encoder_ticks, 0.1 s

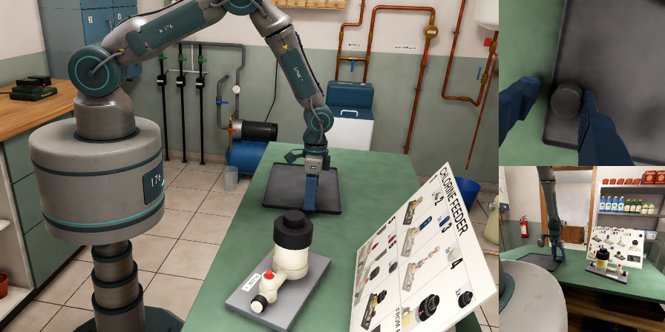R joints -10 56 95 0 29 12, 602 97 824, 0 0 -100, 4 100 0, 57. Torso joints 262. Camera 576 -982 1386, -13 91 -40, 99 16 3
1939,2684,3128,2053,2374,2181,57,262

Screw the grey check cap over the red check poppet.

1940,2684,3128,2052,2375,2181,32,262
